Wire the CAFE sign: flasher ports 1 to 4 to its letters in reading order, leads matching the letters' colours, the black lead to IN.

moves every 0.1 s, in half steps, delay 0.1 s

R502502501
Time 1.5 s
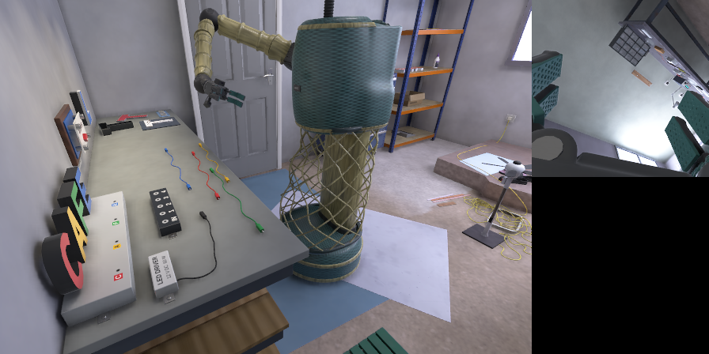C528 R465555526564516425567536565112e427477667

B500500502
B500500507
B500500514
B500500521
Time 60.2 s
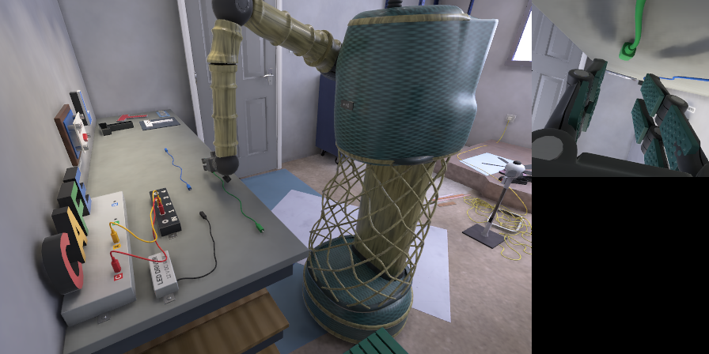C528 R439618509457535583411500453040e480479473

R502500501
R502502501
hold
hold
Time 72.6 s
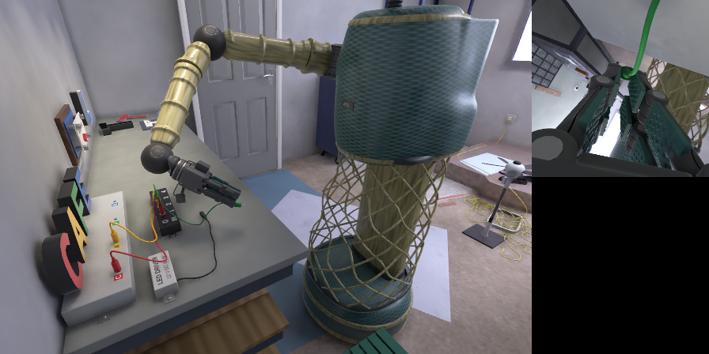C528 R471598412584554492490528595012e454500513

R433432508472462529500
R427438508472464529500
R421446507470464530500
R414454509470464530500
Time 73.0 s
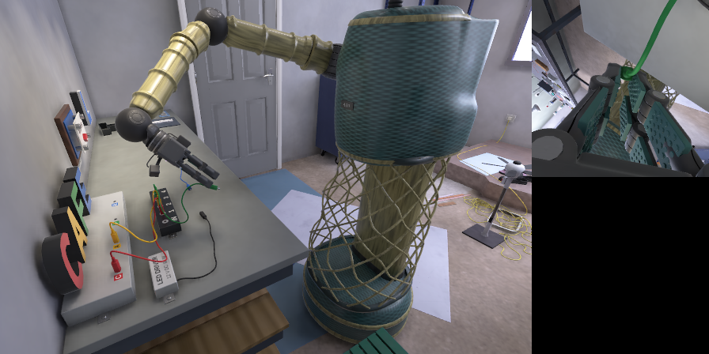C528 R454584413570571500457542580012e456488514

R409466509471464531500e505488498
R407476508471464531500e500498500
R404486507470464530500
R401492508470464530500
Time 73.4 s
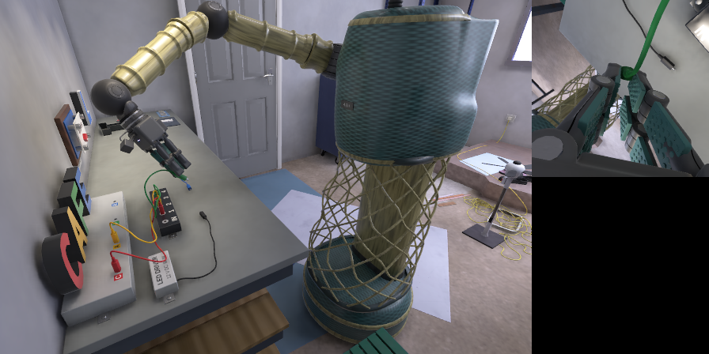C528 R433578415552585499428544554012e456485517

R403498508470464530500
R401502508469464532500
R401508508469466532500e490524513
R403512508469466532500e485534515
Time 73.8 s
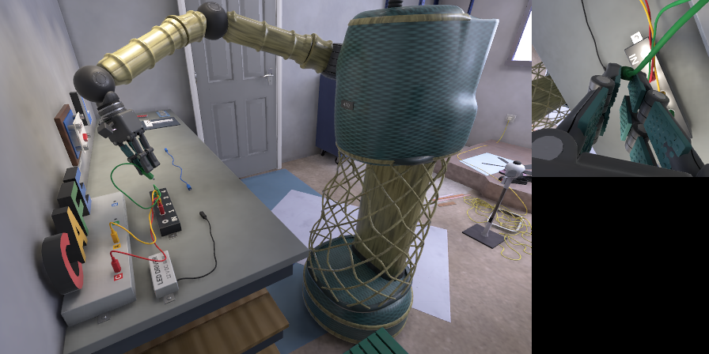C528 R411578416532594491409534522012e455487521

R404524507469466532500
R406534505470466530500
R420542505472466529500
R430546505473470528500
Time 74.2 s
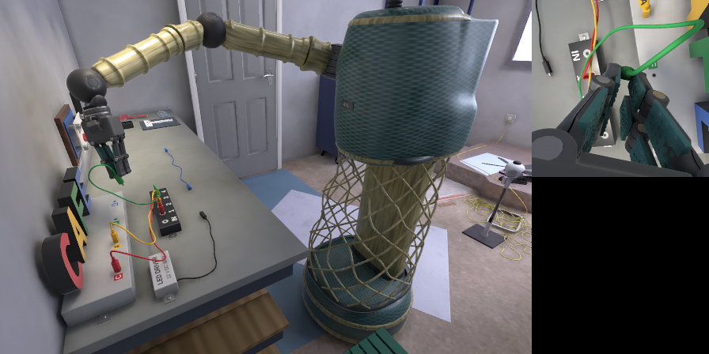C528 R391584417515596476401513491012e452495526

R450540505478478521500
R465530505485484515500
R483518504492492509500
R497508501
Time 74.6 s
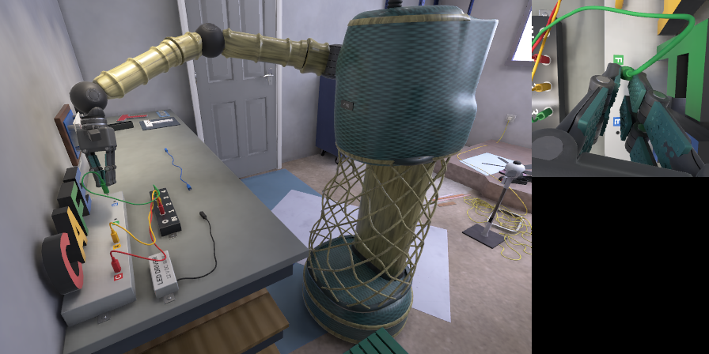C528 R382590418508594467403500477012e450502530

hold
hold
R503520503
R503540503497500501500e497530492
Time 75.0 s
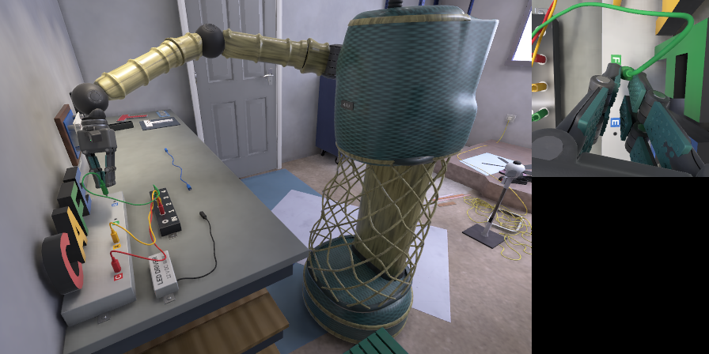C528 R383592418507594467403500478012e450502530

R506558502496500505500e493542497
R505564504
R505558504
R504548502499500502500
